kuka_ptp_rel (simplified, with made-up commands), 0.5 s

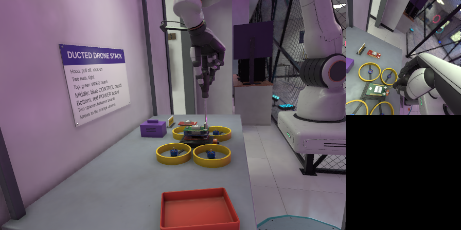R joints -24 9 99 -67 121 93, 491 71 1140, -1 2 -100, -32 -95 -1, 26, tips 22 42 176, 34 89 178, 9 90 178, -14 59 82, -31 59 74. Torso joints 562. Base. Camera 383 887 1215, 28 -93 -25, -96 -27 -8

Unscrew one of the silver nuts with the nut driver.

PTP_REL {A1 -0.59, A2 -21.15, A3 22.19, A4 7.08, A5 -43.55, A6 -25.50}
GRIP(10.8)
SET_ring({ring_x 0.3, ring_y 1.8, ring_z -1.9})
SET_little({little_x -0.5, little_y 0.5, little_z -1.6})
